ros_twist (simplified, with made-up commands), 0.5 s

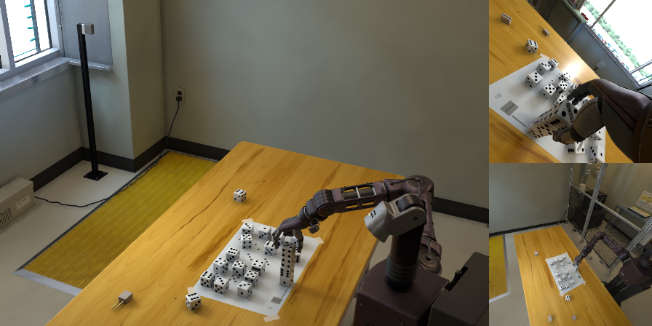R 502 -248 142, 1 0 -100, 96 29 1, 56, tips 12 5 105, 20 73 106, 5 73 106, -8 34 52, -18 33 47. Base. Camera -345 1080 1261, 54 -70 -47, -78 -62 2

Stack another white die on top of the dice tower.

twist: {linear: {x: 0.018, y: 0.036, z: 0.062}, angular: {x: 0.01, y: 0.02, z: -0.04}}
gripper: {position: 0.057}
thumb: {thumb_x: 0.000, thumb_y: 0.000, thumb_z: 0.000}
index: {index_x: 0.000, index_y: 0.000, index_z: 0.000}
middle: {middle_x: 0.000, middle_y: 0.000, middle_z: 0.000}
ring: {ring_x: 0.000, ring_y: -0.002, ring_z: 0.005}
little: {little_x: 0.000, little_y: 0.001, little_z: 0.002}
cmd_vel: {linear: {x: 0.000, y: 0.000}, angular: {z: 0.000}}
